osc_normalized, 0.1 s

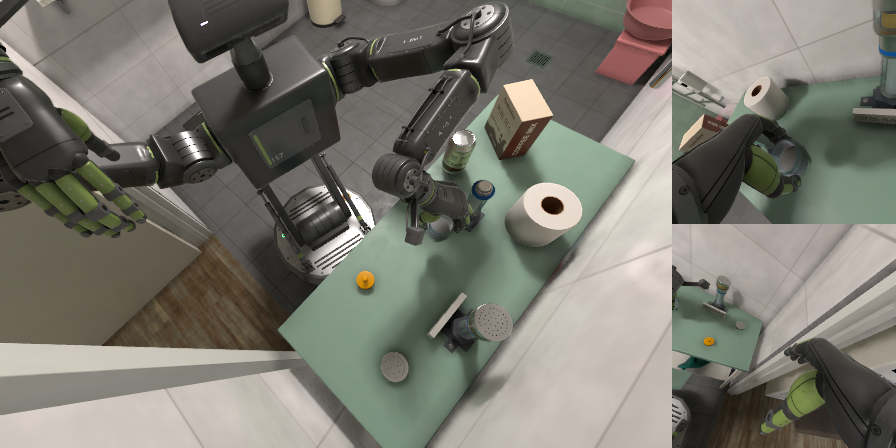R 277 -257 450, 0 0 -100, 100 0 0, 96, tips 15 -12 123, 21 106 124, 4 106 125, -13 107 122, -28 104 102. L 471 170 111, 0 0 -100, -50 -86 0, 50, tips 15 -13 125, 24 -78 126, 6 -78 125, -10 -41 57, -21 -40 52. Camera 615 -92 743, -40 10 -91, 52 84 -14

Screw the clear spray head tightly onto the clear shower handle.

[0.000, 0.000, 0.000, 0.000, 0.000, 0.000, -1.00, 0.000, 0.000, 0.000, 0.000, 0.000, 0.000, 0.000, 0.000, 0.000, 0.000, 0.000, 0.000, 0.000, 0.000, 0.000, -0.002, 0.014, 0.091, -0.001, 0.000, 0.102, 0.27, -0.003, 0.007, 0.000, 0.000, 0.000, 0.000, 0.000, -0.006, -0.002, 0.000, 0.000, 0.000, 0.000, 0.000, 0.000]
